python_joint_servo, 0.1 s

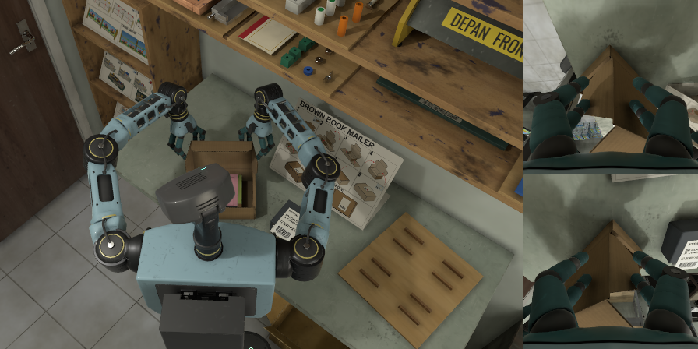R joints 87 18 -76 55 -86 100 -9, 567 -98 202, -17 18 -97, -67 -74 -2, 58, tips 18 -37 131, 19 37 131, -19 38 131, -19 -37 131. L joints 103 23 -107 63 -60 86 -7, 556 117 202, -16 -18 -97, 74 -68 1, 57, tips 18 37 131, 19 -37 131, -19 -39 131, -19 37 131. Torso joints 776. Base. Camera -492 -96 1541, 58 -2 -82, 2 -100 4
right.servo_j([1.515, 0.306, -1.323, 0.959, -1.503, 1.752, -0.159])
right.gripper.move(0.058)
right.move_thumb(0.018, -0.037, 0.131)
right.move_index(0.019, 0.037, 0.131)
right.move_middle(-0.019, 0.038, 0.131)
right.move_ring(-0.019, -0.037, 0.131)
left.servo_j([1.801, 0.403, -1.870, 1.094, -1.043, 1.503, -0.116])
left.gripper.move(0.057)
left.move_thumb(0.018, 0.037, 0.131)
left.move_index(0.019, -0.037, 0.131)
left.move_middle(-0.019, -0.039, 0.131)
left.move_ring(-0.019, 0.037, 0.131)
torso.move(0.776)
base.move(0.000, 0.000, 0.000)

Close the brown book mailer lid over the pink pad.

right.servo_j([1.478, 0.438, -1.319, 1.290, -1.542, 1.658, 0.008])
right.gripper.move(0.059)
right.move_thumb(0.018, -0.038, 0.131)
right.move_middle(-0.019, 0.037, 0.131)
right.move_ring(-0.019, -0.036, 0.132)
left.servo_j([1.855, 0.500, -1.887, 1.376, -1.123, 1.358, 0.037])
left.gripper.move(0.058)
left.move_middle(-0.019, -0.037, 0.131)
